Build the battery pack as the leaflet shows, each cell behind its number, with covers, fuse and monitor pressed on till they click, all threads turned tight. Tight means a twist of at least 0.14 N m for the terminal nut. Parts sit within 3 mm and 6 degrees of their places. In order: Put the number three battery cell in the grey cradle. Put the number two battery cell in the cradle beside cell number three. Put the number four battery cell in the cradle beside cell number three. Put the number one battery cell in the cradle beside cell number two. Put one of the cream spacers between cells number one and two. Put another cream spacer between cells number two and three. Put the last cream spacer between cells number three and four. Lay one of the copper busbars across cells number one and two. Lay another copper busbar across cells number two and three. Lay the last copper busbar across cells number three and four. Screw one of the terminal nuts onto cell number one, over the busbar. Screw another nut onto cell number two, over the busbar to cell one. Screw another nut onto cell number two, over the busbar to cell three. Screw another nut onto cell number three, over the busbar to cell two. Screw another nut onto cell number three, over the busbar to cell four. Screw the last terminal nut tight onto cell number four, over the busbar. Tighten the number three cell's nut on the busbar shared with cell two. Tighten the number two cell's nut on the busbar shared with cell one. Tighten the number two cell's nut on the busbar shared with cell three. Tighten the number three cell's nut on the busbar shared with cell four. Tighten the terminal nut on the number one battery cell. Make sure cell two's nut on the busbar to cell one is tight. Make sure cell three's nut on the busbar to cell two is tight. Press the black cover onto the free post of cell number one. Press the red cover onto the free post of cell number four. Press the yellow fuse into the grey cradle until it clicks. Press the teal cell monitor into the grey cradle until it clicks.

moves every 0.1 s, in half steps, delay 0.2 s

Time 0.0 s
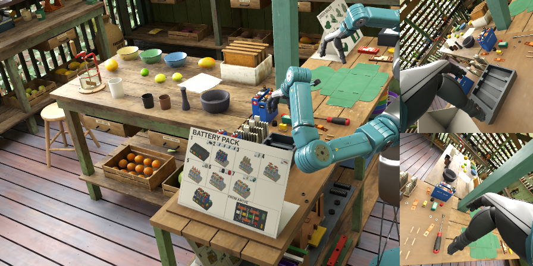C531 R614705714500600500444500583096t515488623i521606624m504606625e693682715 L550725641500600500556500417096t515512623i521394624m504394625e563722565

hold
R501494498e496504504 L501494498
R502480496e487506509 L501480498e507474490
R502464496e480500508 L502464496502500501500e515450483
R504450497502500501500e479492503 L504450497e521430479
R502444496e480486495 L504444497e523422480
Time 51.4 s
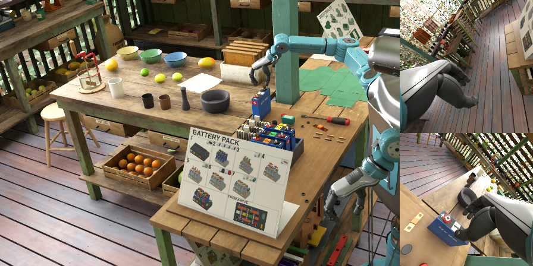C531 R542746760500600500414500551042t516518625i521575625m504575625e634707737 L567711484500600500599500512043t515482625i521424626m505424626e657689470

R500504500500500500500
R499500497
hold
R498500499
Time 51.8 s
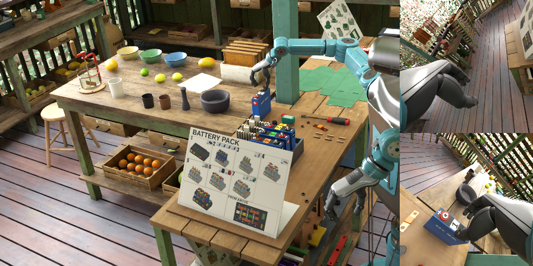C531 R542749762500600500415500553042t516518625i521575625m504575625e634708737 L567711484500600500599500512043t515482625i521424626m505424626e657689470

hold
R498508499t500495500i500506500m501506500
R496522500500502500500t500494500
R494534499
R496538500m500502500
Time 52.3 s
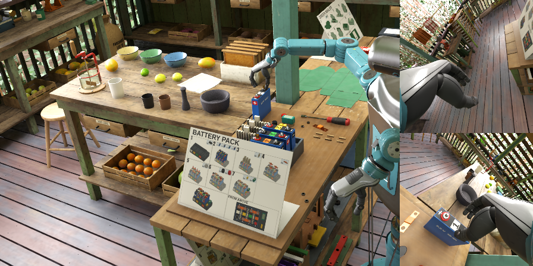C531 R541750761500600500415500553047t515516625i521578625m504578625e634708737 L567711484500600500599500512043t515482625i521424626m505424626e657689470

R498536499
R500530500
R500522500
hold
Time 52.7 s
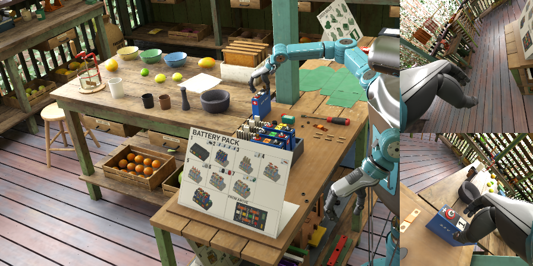C531 R540758761500600500416500554054t515512625i521581625m504581625e633708736 L567711484500600500599500512043t515482625i521424626m505424626e657689470

hold
hold
Rt500506500i500494500m500495500
Rt500512500i500489500m500489500
Rt500512500i500488500m500488500
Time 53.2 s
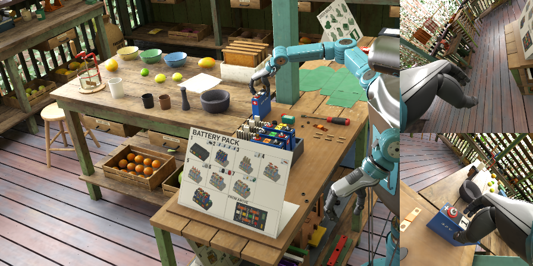C531 R541760761500600500416500554054t515512625i521581625m504581625e633709736 L567711484500600500599500512043t515482625i521424626m505424626e657689470

Rt500511500i500489500m500488500
Rt500499500i500495500m500495500
Rt500507498i500495499m500499499
Rt501522493i499487496m500495497
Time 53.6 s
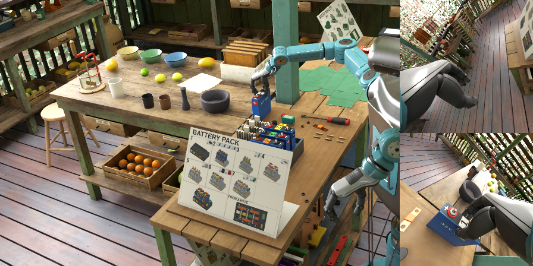C531 R541760761500600500416500554033t515522625i521569626m504569626e633709736 L567711484500600500599500512043t515482625i521424626m505424626e657689470

Rt503535488i499480493m500491496
Rt504536486i499477491m500489496
Rt504537486i499475491m500487496
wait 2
Rt504535487i500477492m501488496
Rt504533488i500478493m501489496
Rt503532489i500479493
R499500502t503531489i500480493
Rt503530490m500490497
Ri499481494
Rt502529490
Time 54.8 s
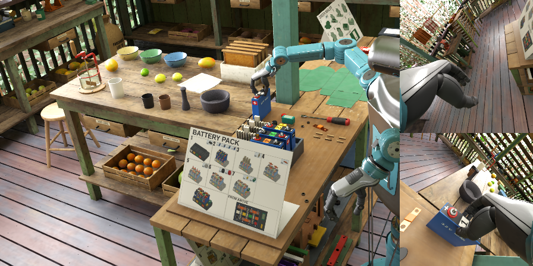C531 R541760761500600500416500554030t516523624i522568625m504569625e633709736 L567711484500600500599500512043t515482625i521424626m505424626e657689470

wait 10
R502480501
R506458496501498503500e510500503
R522434478500486504500
R545424455500472504500t502528491i500481494
R562426437501460503500
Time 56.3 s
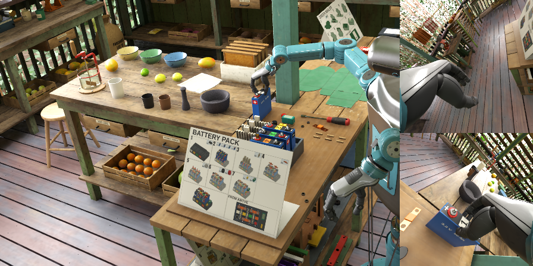C531 R541758761500600500416500554030t515524624i521568626m504569626e634709737 L567711484500600500599500512043t515482625i521424626m505424626e657690470

R569436429500454504500
R567450424498452504500
R561456421498452504500t502527491i499482494
R552458418498452504500m500490496
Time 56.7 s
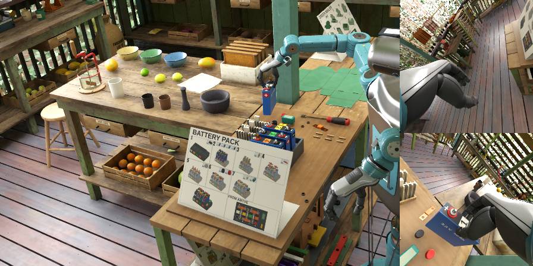C531 R552745750497600501405497531030t515523624i522568626m504569626e648703736 L567711484500600500599500512043t515482625i521424626m505424626e657689470

R543462418496450504500t502527492
R535466417496450504500
R527470415496450503500e511520501
R515472411496452503500
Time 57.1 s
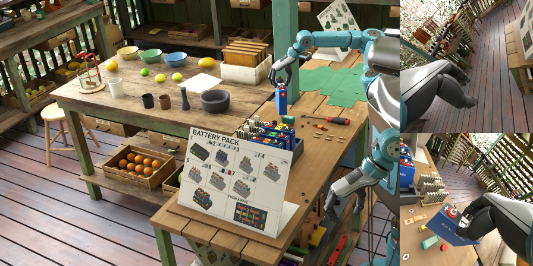C531 R563738734495600498400495497030t515523624i522568626m504569625e660701734 L567711484500600500599500512043t515482625i521424626m505424626e657689470

R504474411495450502500
R496478409495450502500
R488482407495450502500
R478486404495452502500
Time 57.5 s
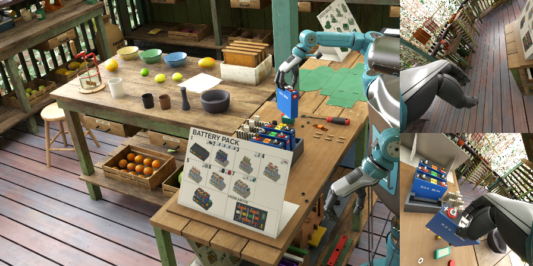C531 R567734717494600495407493464030t515523625i522568625m504569625e660704734 L567711484500600500599500512043t515482625i521424626m505424626e657689470

R472488403495452502500
R467496405495452502500
R464506411496456503500
R473520433496468503500
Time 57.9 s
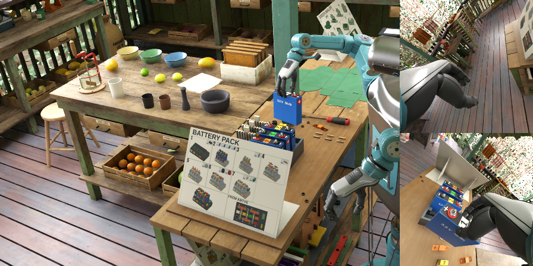C531 R563732697496599490425490434030t515523625i522568625m504569625e647707737 L567711484500600500599500512043t515482625i521424626m505424626e657689470

R486528462497482501500
R496518485497492501500
R500504496t504527492
hold
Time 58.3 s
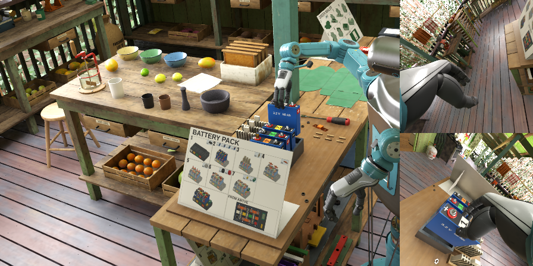C531 R557737683498599487443488418030t515523625i522568625m504569625e633709737 L567711484500600500599500512043t515482625i521424626m505424626e657689470

hold
hold
hold
hold
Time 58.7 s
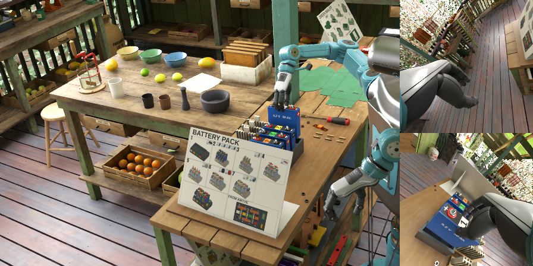C531 R557739682498599486444488418030t516523625i522568625m504568625e633709737 L567711484500600500599500512043t515482625i521424626m505424626e657689470

hold
hold
R504500500498498499500
R506510501
R504512502498498499500
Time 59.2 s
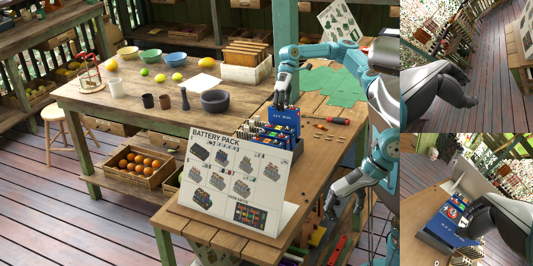C531 R557738682498599486444488418030t516523625i522568625m504568625e633709737 L567711484500600500599500512043t515482625i521424626m505424626e657689470

R502508501
R499502506
R497498510499502502500
R503498504504504506500
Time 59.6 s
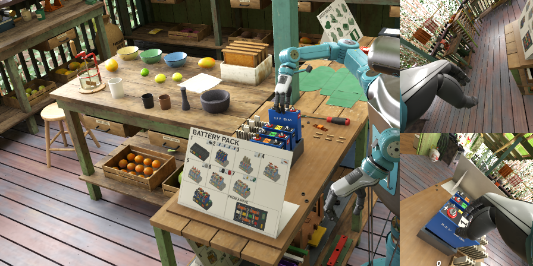C531 R558742682499599485445487417030t516523625i522568625m504568625e634709737 L567711484500600500599500512043t515482625i521424626m505424626e657689470

R512500495506502510500
R513498491505498507500
R507496495504496502500
R498496490506498496500
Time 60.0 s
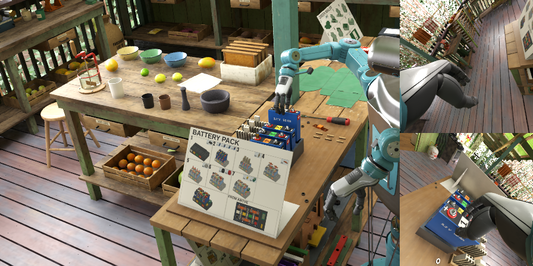C531 R558743683495599488445487418030t516523625i522568625m504568625e637709737 L567711484500600500599500512043t515482625i521424626m505424626e657689470

R492500485512500493500
R490504479513500491500t502528491
R491506482512500493500
R495500488
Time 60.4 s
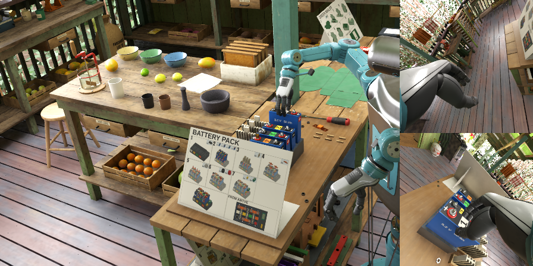C531 R558744681497600493446492416030t516523625i522568625m504568625e634709737 L567711484500600500599500512043t515482625i521424626m505424626e657689470

R498494495503500499500
hold
hold
hold
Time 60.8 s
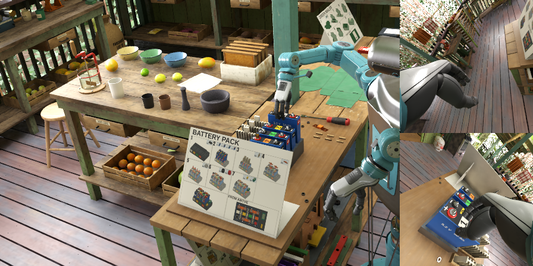C531 R557746679500600498446499416030t516523625i522568625m504568625e628711736 L567711484500600500599500512043t515482625i521424626m505424626e657689470

R504506502497500501500
R504518504496500503500
R504524504496500503500
R504518504496500503500
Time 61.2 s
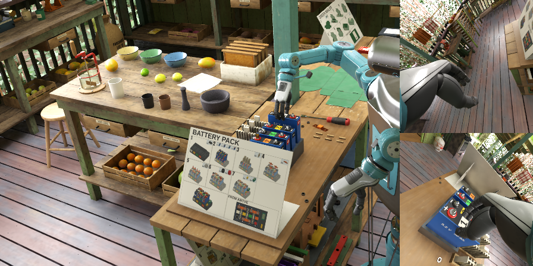C531 R557748679500600497446498416030t516523625i522568625m504568625e629711736 L567711484500600500599500512043t515482625i521424626m505424626e657689470

R504514502
R503510499
R501504498
hold
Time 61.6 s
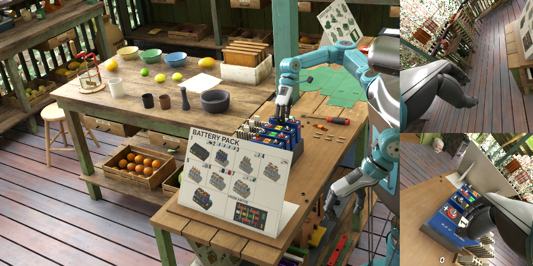C531 R557753680498600495446495416030t516523625i522568625m504568625e632710736 L567711484500600500599500512043t515482625i521424626m505424626e657689470

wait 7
R500500500t501516496i499490497m501495498
Rt500502500i500499500m500499500
Rt500499500i500501500m500501500
Rt500498500i500501500m499501500
R502500501t500498500i500502500m500502500
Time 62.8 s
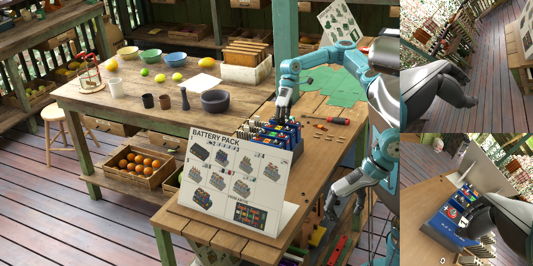C531 R557753680498600496446495416033t516522625i522569626m504569625e632710736 L567711484500600500599500512043t515482625i521424626m505424626e657689470

Rt500498500i500502500m500502500
Rt500496500i500505500m500506500
Rt499497499i499505499
Rt499499499i499504499
Ri499501500m501503500
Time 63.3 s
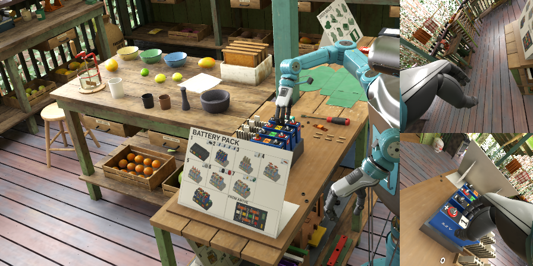C531 R557753680498600496446495416041t516518625i522575626m504574626e632710736 L567711484500600500599500512043t515482625i521424626m505424626e657689470

Rt500501500i500499500
hold
R500492500i500499500m500503500
R500474500
R491452500m499500500
R477434502m500498500
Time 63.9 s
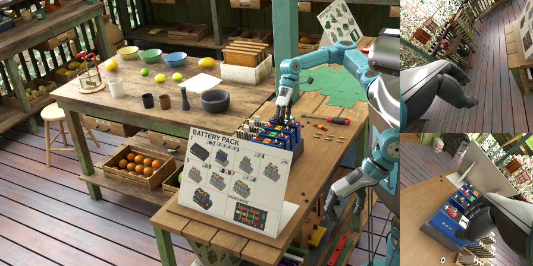C531 R557753680498600496446495416043t515518624i521576625m504577625e632710736 L567711484500600500599500512043t515482625i521424626m505424626e657689470

R450438506503500499500
R416458512m500498500
R390484515504500497500e395514468
R382506517505500498500e398514458
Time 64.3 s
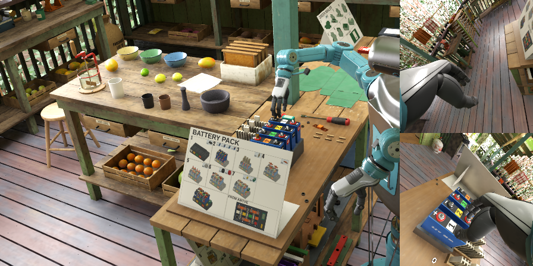C531 R552741681498600496446496416043t515518624i521575625m504576625e625711735 L567711484500600500599500512043t515482625i521424626m505424626e657689470

R387522516e402512454
R400538513504500500500
R420542512
R452544507
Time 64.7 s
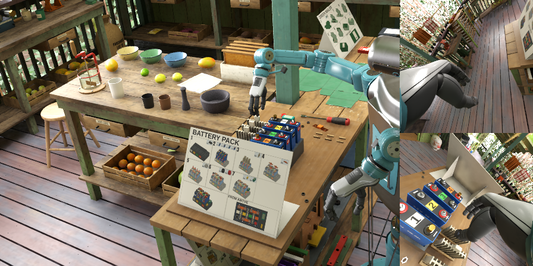C531 R530741684500600498446498416042t515518624i521575625m504575625e604715727 L567711484500600500599500512043t515482625i521424626m505424626e657689470

R479536505
R492520503502502501500
R497506501
hold
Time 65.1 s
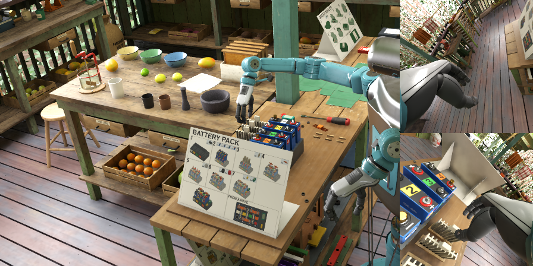C531 R518749685500600499446500416042t515518624i521575625m504575625e596717722 L567711484500600500599500512043t515482625i521424626m505424626e657690470

hold
R499514502499498502500t500502500i500498500m500498500
R497528501499496502500t500504500i500495500m500495500
R497536501t500504500
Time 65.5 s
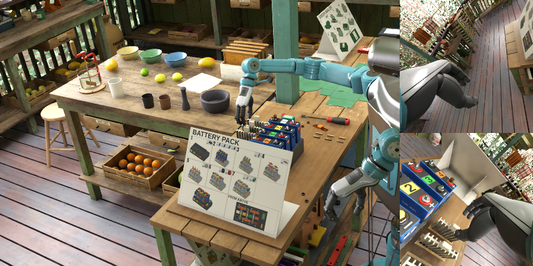C531 R518750686500600500446500416042t515518624i521575625m504575625e596718722 L567711484500600500599500512043t515482625i521424626m505424626e657690470

R500534500t500504500i500495500m500495500
R500532500t500504500
R500528500t500502500i500499500m500499500
R500518500t500509498i500494499m500497499
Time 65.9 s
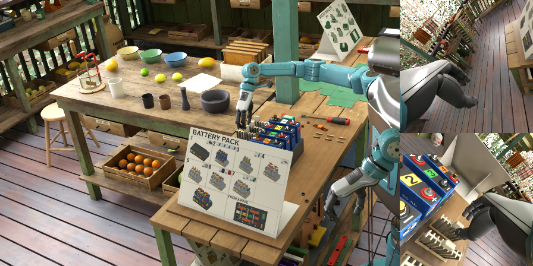C531 R518756686500600500447499415033t515522624i521570625m504570625e596720722 L567711484500600500599500512043t515482625i521424626m505424626e657690470

Rt500501500i500499500m500499500
Rt500506499i500496499m500498500
Rt500497501i500503501m500501501
hold
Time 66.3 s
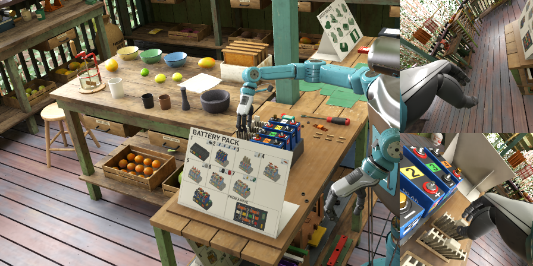C531 R518760686500600500447499415023t516528623i521566625m504567625e597721722 L567711484500600500599500512043t515482625i521424626m505424626e657690470

hold
hold
R498502499
hold
hold
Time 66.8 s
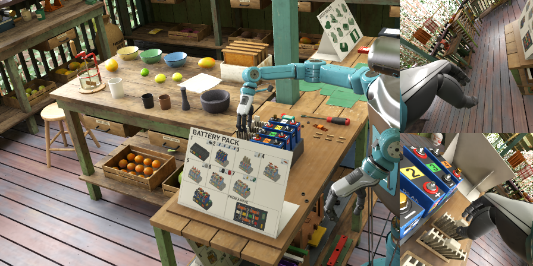C531 R518760686499600500447499415028t515526624i521568626m504568626e597721722 L567711484500600500599500512043t515482625i521424626m505424626e657690470

hold
Rt500503500i500496500m500497500
Rt500505500i500494500m500494500
Ri500493500
Rt500504500i500493500m500494500
